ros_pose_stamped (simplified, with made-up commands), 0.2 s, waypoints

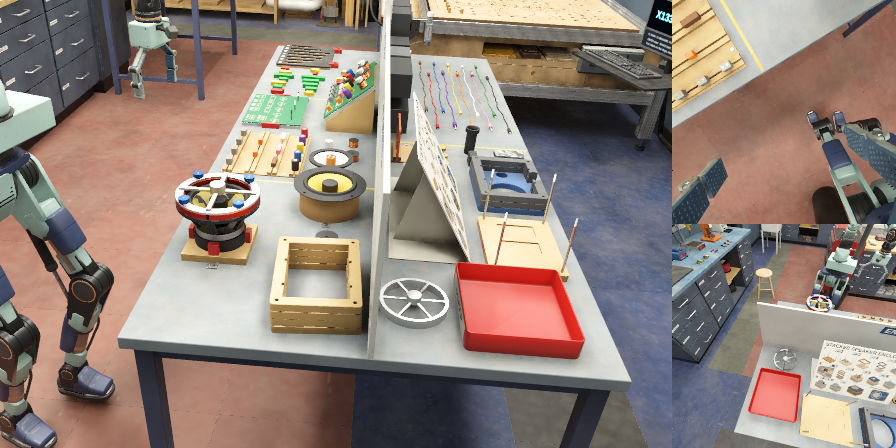R 358 270 247, 0 0 -100, 0 -100 0, 138. Base. Camera 1311 -1087 831, -26 81 -53, 94 33 4
pose: {position: {x: 0.3584, y: 0.2700, z: 0.2467}, orientation: {x: 1.000, y: 0.000, z: 0.002, w: 0.001}}
gripper: {position: 0.1380}
base: {forward: 0.0000, left: 0.0000, turn_left: 0.000}

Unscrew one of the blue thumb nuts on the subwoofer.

pose: {position: {x: 0.3599, y: 0.2691, z: 0.2462}, orientation: {x: 1.000, y: 0.000, z: 0.000, w: 0.000}}
base: {forward: 0.1340, left: -0.0606, turn_left: 0.138}
